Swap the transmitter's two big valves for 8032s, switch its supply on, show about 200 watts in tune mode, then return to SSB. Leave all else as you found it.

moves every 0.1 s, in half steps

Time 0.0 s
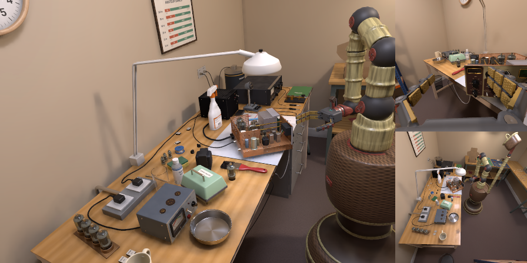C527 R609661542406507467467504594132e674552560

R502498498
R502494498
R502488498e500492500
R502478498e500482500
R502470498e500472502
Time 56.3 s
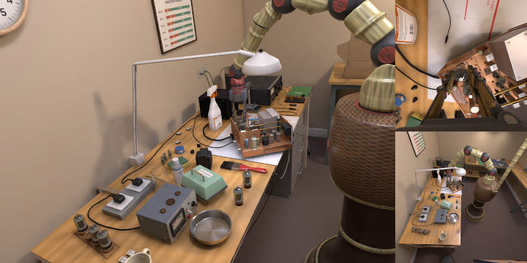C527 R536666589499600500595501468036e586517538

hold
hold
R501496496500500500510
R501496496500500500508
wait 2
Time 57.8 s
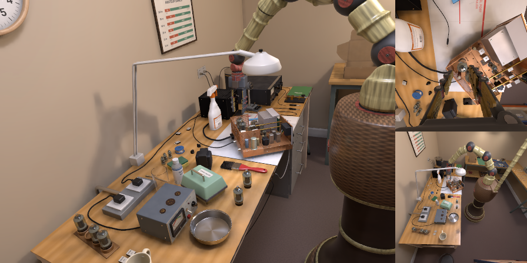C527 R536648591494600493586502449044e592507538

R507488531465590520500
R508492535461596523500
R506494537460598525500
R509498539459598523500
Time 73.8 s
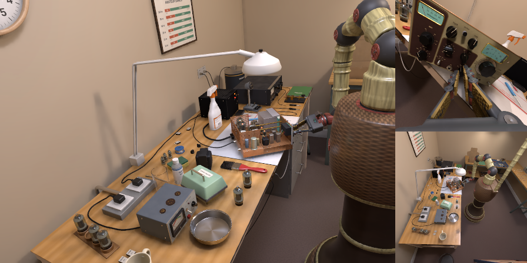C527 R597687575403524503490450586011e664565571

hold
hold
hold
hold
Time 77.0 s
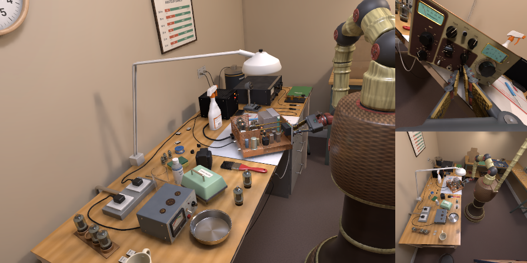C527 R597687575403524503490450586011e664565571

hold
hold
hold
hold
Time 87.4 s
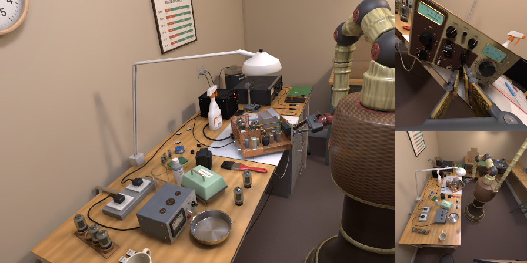C527 R597687575403524503490450586011e664565571

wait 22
R502496498498500500500
R502496498488500500500
R502494498477500498500
R502494498467500495500
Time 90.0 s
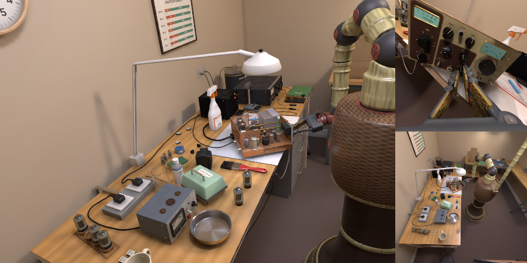C527 R597686575403525500490459591011e664564571

R502494500461500494500
R502494500457500497500
R502494500457502497500
R502494500459502497500
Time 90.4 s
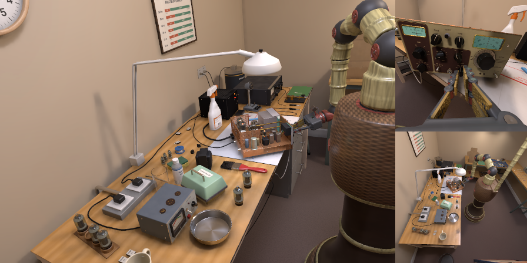C527 R597686575404528493489488599011e663562573

R502494500465500496500
R502496498477500498500
R502496498
hold
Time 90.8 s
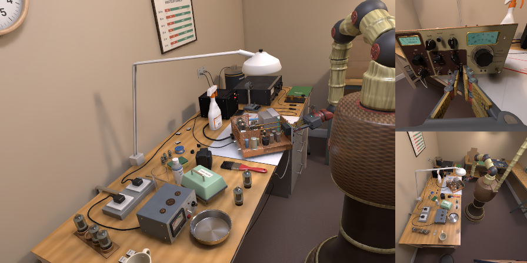C527 R597686576405528489489502599011e663562574

hold
hold
hold
R502496498500500500513
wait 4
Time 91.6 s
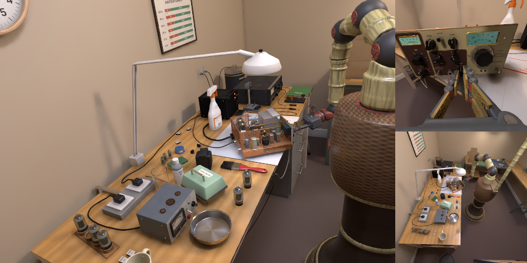C527 R597686575405528489489502599012e663562574

hold
hold
hold
R512492498
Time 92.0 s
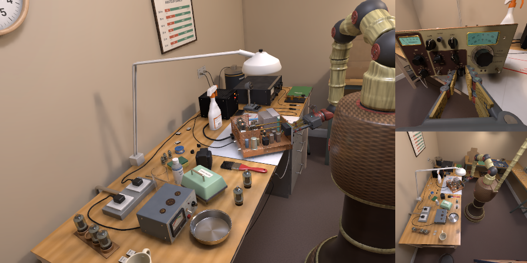C527 R597686575405528489489502599024e663562574

R533486501
R552474506501504496500
R557462511500508488500
R555448515500514478536
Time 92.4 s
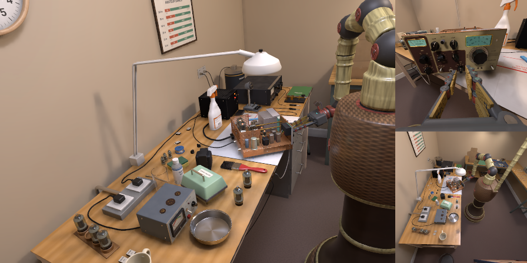C527 R605682577405531492492502600024e670556572

R550438518501520469500
R546434519502522465500
R543436517500522465500
R537444516501520469500
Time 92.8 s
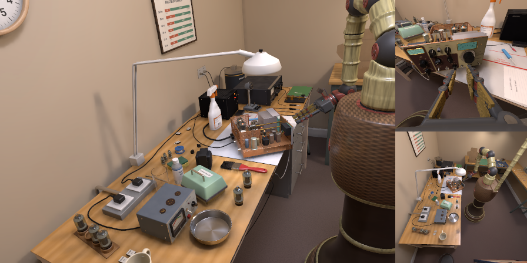C527 R615670581414551506507501600033e672530565

R531456513500516476500
R519472507499510484500
R509486503
hold
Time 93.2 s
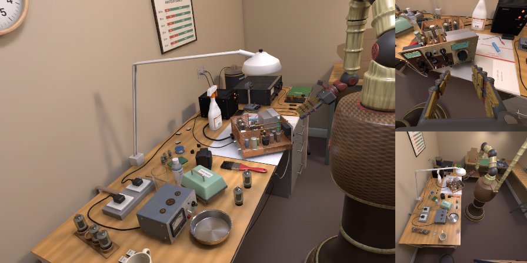C527 R619665583422562512516500599060e671518560

hold
R502496498
hold
hold
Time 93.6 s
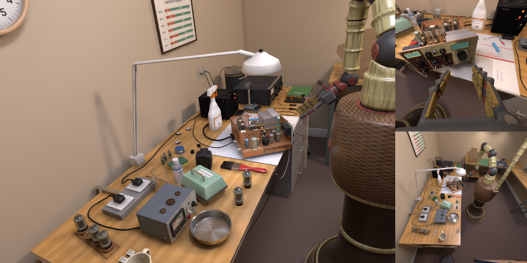C527 R619664583422561512515500599060e671518560

hold
hold
hold
hold
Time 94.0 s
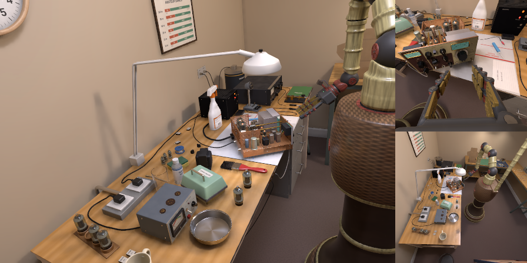C527 R619664583422561512515500599060e671518560

hold
hold
hold
hold
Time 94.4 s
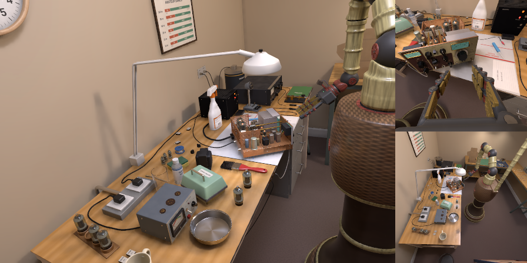C527 R619664583422561512515500599060e671518560

done
